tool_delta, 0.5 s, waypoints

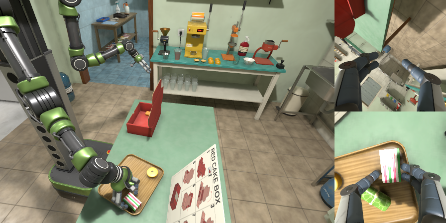R -127 728 350, 21 97 -16, -61 0 -79, 47, tips 0 -33 145, 12 32 147, -12 32 146. L -119 572 1242, 67 64 -36, -6 54 84, 51, tips 0 35 145, 12 -34 147, -12 -33 146. Base. Camera 1534, 2 61 79, 100 -4 0

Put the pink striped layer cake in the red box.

R500500500500500500475t500508500i500491500m500491500 L500500500500500500501t500500500i500500500m500500500 B500500500
